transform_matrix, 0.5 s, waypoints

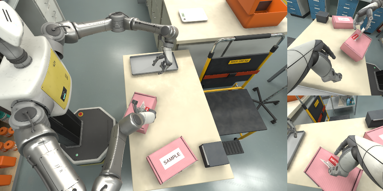R 528 -108 918, -16 67 -73, 94 -13 -32, 31, tips 13 19 134, 16 84 135, 7 47 80, -10 44 72. L 639 172 919, -64 -11 -76, -44 86 25, 35, tips 13 -16 134, 16 -86 135, 6 -47 80, -11 -44 71. Base. Camera 482 -462 1728, 5 48 -88, 99 -11 0
right matrix: 0.306 0.939 -0.158 0.528 0.733 -0.127 0.669 -0.108 0.608 -0.321 -0.727 0.918; gripper: 0.031; thumb: 0.013 0.019 0.134; index: 0.016 0.084 0.135; middle: 0.007 0.047 0.080; ring: -0.010 0.044 0.072
left matrix: -0.630 -0.444 -0.636 0.639 -0.496 0.861 -0.110 0.172 0.597 0.246 -0.763 0.919; gripper: 0.035; thumb: 0.013 -0.016 0.134; index: 0.016 -0.086 0.135; middle: 0.006 -0.047 0.080; ring: -0.011 -0.044 0.071
base: 0.000 0.000 0.000

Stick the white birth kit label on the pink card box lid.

right matrix: 0.307 0.939 -0.159 0.525 0.733 -0.126 0.669 -0.105 0.608 -0.321 -0.726 0.903; thumb: 0.013 0.018 0.134; ring: -0.010 0.043 0.072
left matrix: -0.651 -0.406 -0.641 0.634 -0.468 0.880 -0.083 0.147 0.598 0.246 -0.763 0.917; index: 0.017 -0.087 0.136
